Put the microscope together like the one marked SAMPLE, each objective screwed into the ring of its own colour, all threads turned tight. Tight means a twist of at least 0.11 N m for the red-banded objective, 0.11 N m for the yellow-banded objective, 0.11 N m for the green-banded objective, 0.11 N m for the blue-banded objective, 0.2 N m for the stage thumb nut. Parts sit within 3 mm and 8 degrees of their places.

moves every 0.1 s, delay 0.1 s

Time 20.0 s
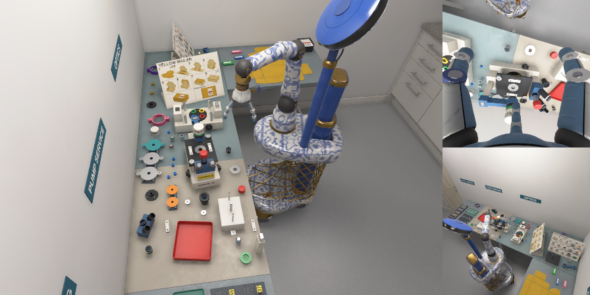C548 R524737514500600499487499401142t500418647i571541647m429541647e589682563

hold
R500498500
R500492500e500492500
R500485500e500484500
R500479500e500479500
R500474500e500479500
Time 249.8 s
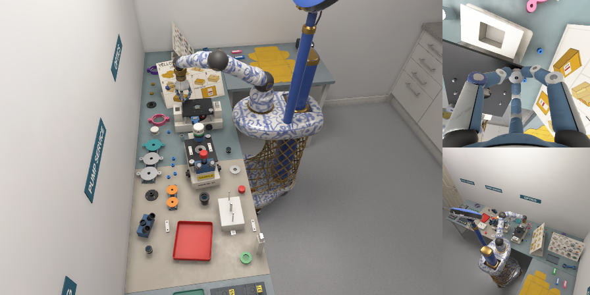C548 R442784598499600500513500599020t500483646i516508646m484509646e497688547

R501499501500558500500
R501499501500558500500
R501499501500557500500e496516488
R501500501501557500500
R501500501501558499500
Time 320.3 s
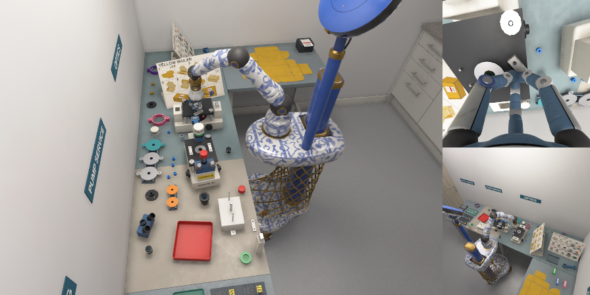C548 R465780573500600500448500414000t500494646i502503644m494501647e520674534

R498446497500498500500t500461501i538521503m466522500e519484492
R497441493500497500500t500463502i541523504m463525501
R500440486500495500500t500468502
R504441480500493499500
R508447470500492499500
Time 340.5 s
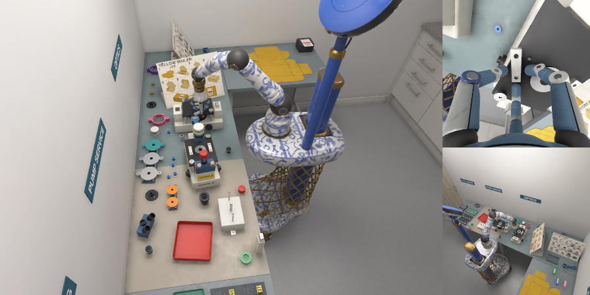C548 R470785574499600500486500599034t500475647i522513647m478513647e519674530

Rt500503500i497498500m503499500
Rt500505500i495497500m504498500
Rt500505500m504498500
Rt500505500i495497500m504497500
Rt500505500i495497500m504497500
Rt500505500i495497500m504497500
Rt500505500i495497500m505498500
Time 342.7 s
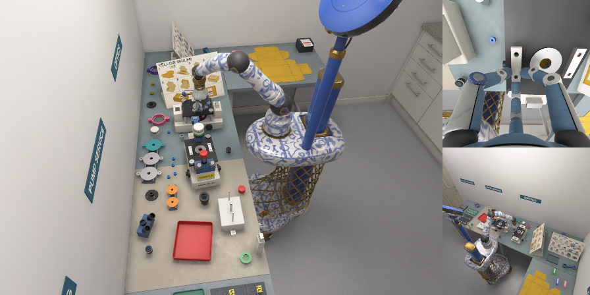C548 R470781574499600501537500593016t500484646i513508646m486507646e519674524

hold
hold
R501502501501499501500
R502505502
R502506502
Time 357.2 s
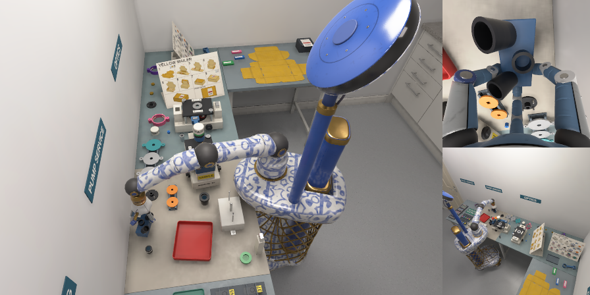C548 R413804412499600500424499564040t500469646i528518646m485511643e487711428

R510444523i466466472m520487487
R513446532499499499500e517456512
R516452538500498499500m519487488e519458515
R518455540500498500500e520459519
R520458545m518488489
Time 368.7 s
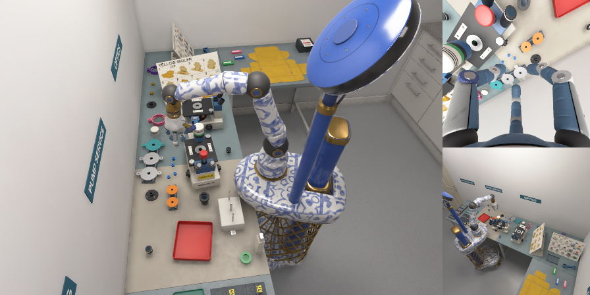C548 R450737460497600497418496442042t500471647i525515647m475514647e530659458

R480514441500485502500
R481515442500486502500e479512480
R482517443500486501500e477515477
R481519443500487501500
R481522445500487501500
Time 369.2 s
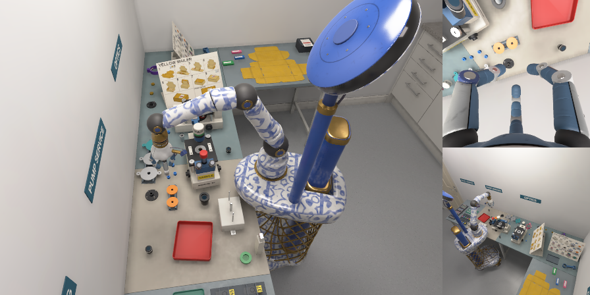C548 R439745427497600498438496422042t500471647i525515647m475514647e517666447

R481525445500487502500
R482528447500488502500
R482531449500489501500
R482536451499490501500
R483541454499491501500
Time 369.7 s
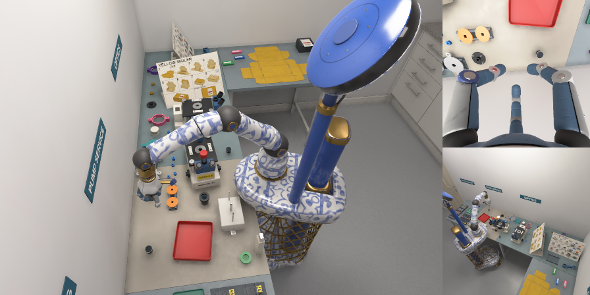C548 R430760398497600498457497410042t500471647i525515647m475514647e502684433

R485544459500492502500
R486550464500493502500
R488554471500495501500
R490554480
R493545487499499501500
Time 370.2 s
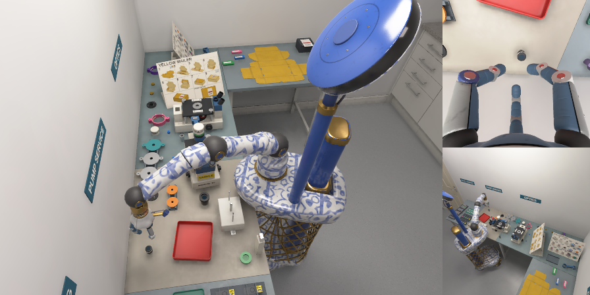C548 R423786378496600498469497405042t500471647i525515647m475514647e492709420

R495531494
R497518499
R498513500
R499511500
R499511499
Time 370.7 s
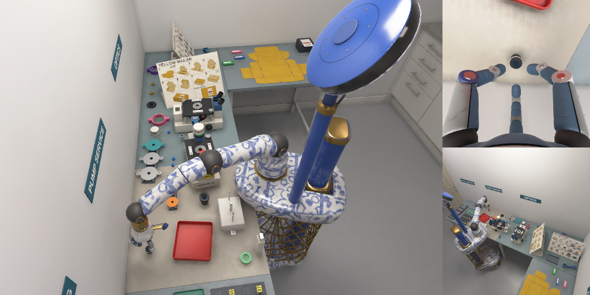C548 R421800375496600497469496405042t500471647i525515647m475514647e490718419

R499508499
hold
hold
hold
R500509501
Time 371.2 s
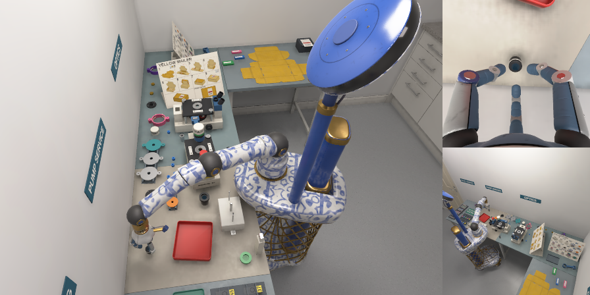C548 R421803375495600497469496405042t500471647i525515647m475514647e490719418

R499519502
R499522501
R500519500
R500515500
R499511500
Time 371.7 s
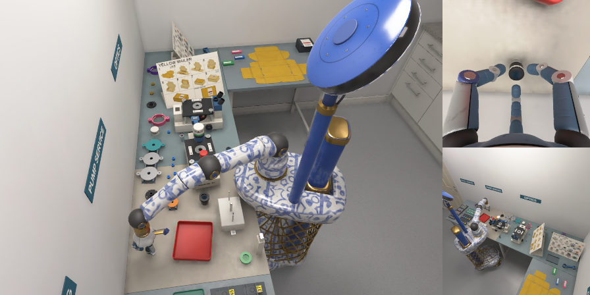C548 R420811375496600497469496405042t500471647i525515647m475514647e489725418

R499506500
hold
hold
Rt500503500i498499500m503499500
Rt500505500i496497500m505497500
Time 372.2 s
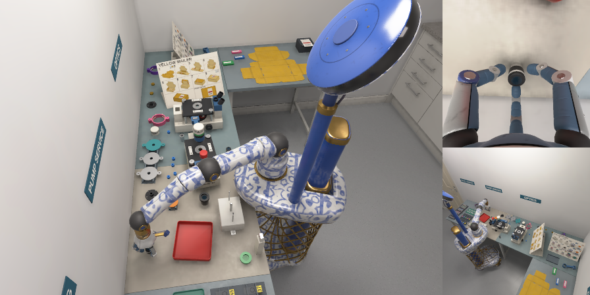C548 R420814375495600497469496405041t500472647i525514647m476514647e489727418

Rt500506500
Rt500505500i496498500m505497500
Rt500505500i495498500m505497500
Rt500505500i495498500m505497500
Rt500506500i495497500m505497500
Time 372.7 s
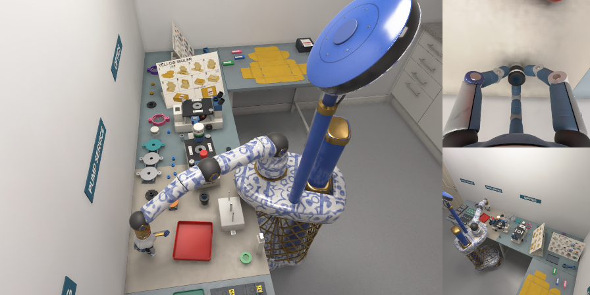C548 R420814375495600497469496405027t500479647i519511647m482510647e489727418

Rt500504498i496497498m505497497
Rt500509495i488493494m513493493
Rt500515492i481489489m520489488
Rt500516492i479488488m520488488
hold
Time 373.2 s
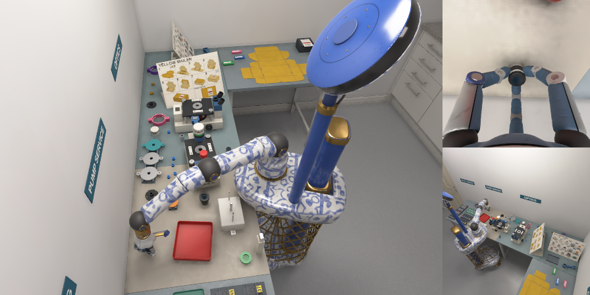C548 R420815375495600497469496405023t500481646i518510646m484509646e489727418

hold
R501490501
R503479503
R509469512500501500500
R515463522500503499500
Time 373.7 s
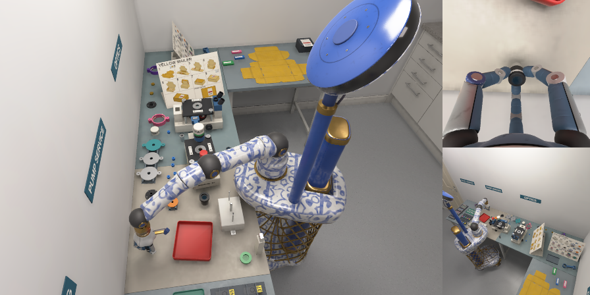C548 R422807377495600497469496405023t500481646i518510646m484509646e490717420

R521460530501504499500
R525460535501506498500
R528460539501507498500
R528461540501508498500e526451520
R528462540501508498500
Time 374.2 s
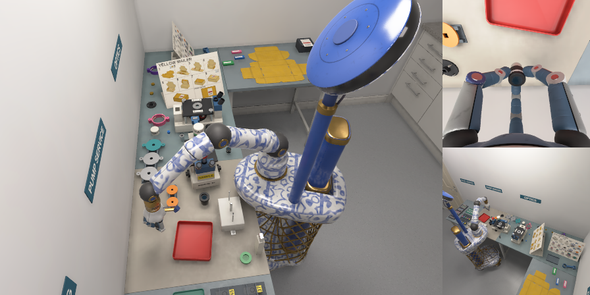C548 R435786396496600498458496409023t500481646i518510646m484509646e501686431

R528463540501508497500
R528464541501508497500
R529466541502507498500
R528471538502505498500
R524478534501503498500
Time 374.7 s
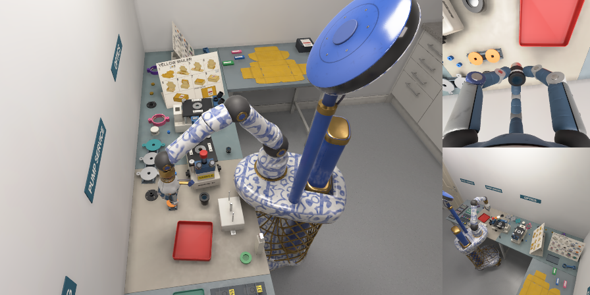C548 R450768417498600500447499415023t500481646i518510646m484509646e518666444

R516490524
R509499515
R504502506
hold
hold
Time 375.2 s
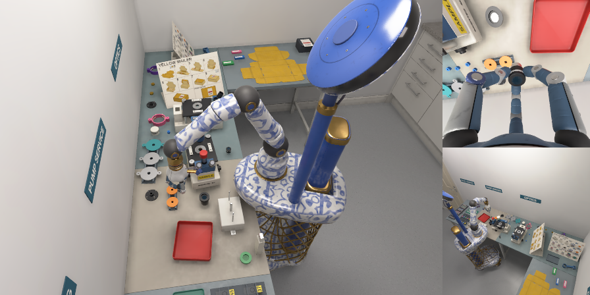C548 R455766425499600500446500416023t500481646i518510646m484509646e523663447

Rm520490488
hold
hold
B499498502
B497493507
B493485514
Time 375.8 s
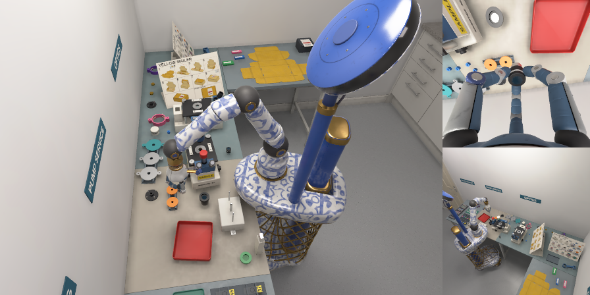C548 R456766424500600500446500416023t500481646i518510646m484509646e523663448

B489476521
B487469527
B484463533
B483459537
B481455540
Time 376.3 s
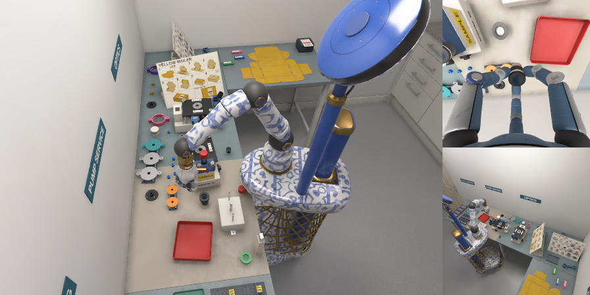C548 R469766427500600500455500411023t500481646i518510646m484509646e535663458

B481454542
B480454542
B481455541
B482456539
B484461535
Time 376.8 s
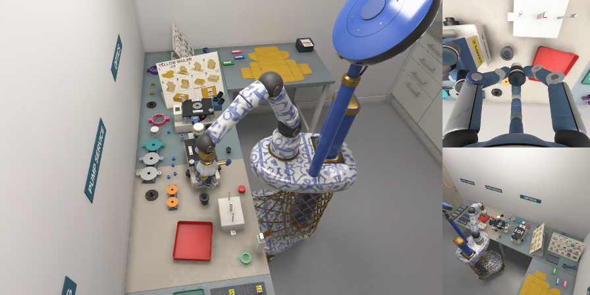C548 R488766432499600500468500405023t500481646i518510646m484509646e548663471

R499500500 B486467530
B488473525
B491481517
B495489510
hold
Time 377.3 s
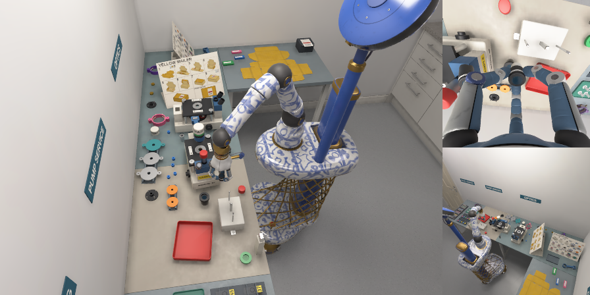C548 R502766439499600500478500402023t500481646i518510646m484509646e557663484

hold
hold
hold
R499494509
R497487519500501500500i479488488m519490490
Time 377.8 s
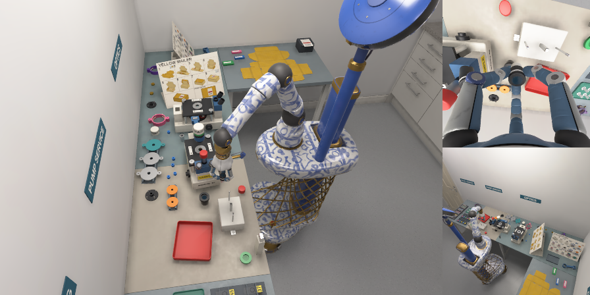C548 R502765439500600500479500402023t500481646i518510646m484509646e558663484

R495479532500504501500
R494474543500508502500
R493471551499513504500
R492471555499516505500
R493472557499518505500
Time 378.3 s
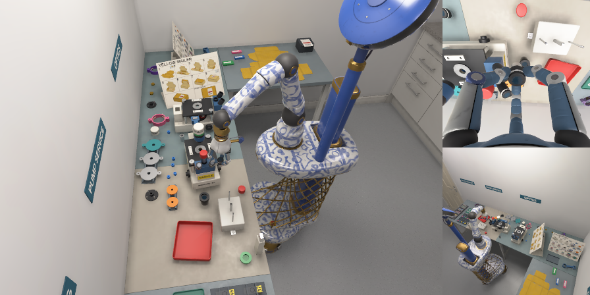C548 R498753460495600499464497407023t500481646i518510646m484509646e568656498

R494474557499519505500
R496476558499519506500
R498477559498520506500
R500478560497520505500
R502479560497519505500
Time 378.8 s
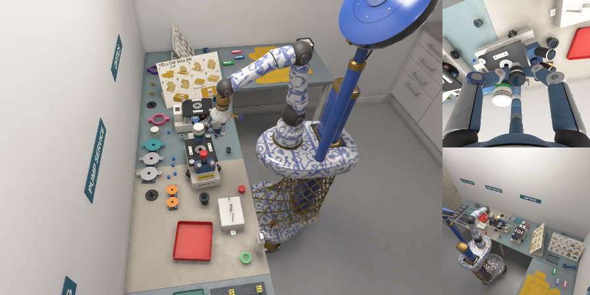C548 R496741489485599498437489423023t500481646i518510646m484509646e580653508

R505480560497518505500
R508480561497518505500
R510482560497517505500
R513483560496517505500
R516484560495517505500
